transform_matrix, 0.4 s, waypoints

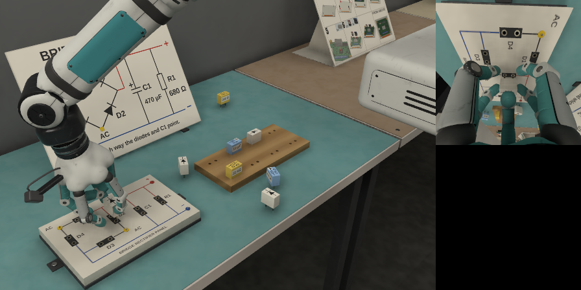R 524 424 66, -3 -28 -96, 62 -76 20, 38, tips 0 -37 146, 35 -11 147, 13 20 148, 12 -17 93, -23 -6 148. Camera -124 735 632, 62 -58 -53, -67 -74 1
matrix: 0.782 0.623 -0.028 0.524 0.592 -0.756 -0.280 0.424 -0.196 0.202 -0.960 0.066; gripper: 0.038; thumb: 0.000 -0.037 0.146; index: 0.035 -0.011 0.147; middle: 0.013 0.020 0.148; ring: 0.012 -0.017 0.093; little: -0.023 -0.006 0.148

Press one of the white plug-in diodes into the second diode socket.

matrix: 0.781 0.623 -0.029 0.524 0.592 -0.756 -0.280 0.424 -0.196 0.202 -0.960 0.060; gripper: 0.023; middle: 0.002 0.011 0.142; little: -0.011 0.001 0.142
